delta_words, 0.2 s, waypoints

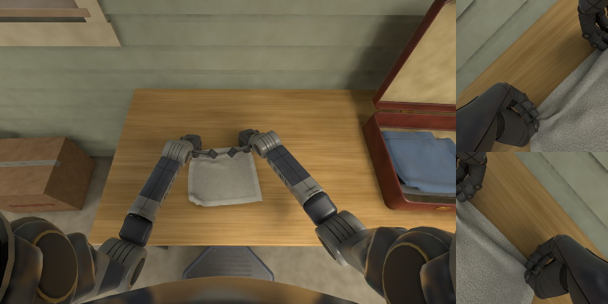R 68 745 439, 0 100 1, -31 0 95, 0, tips 17 45 121, 21 60 124, 4 58 124, -12 56 122, -28 58 109. L -124 745 418, 0 100 1, -9 1 -100, 0, tips 16 -44 121, 21 -59 124, 4 -57 124, -12 -55 122, -28 -57 110. Base. Head 1 60. Camera 1560, 0 87 50, 100 0 0

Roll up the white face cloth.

R right 1 down 1 open 1t501518491i499487495m500496499r500500500l500499500 L left 1 down 2 near 1 tipaway 0t503479490i499515495m500507498r500501500l500501500 B500500500 E500499
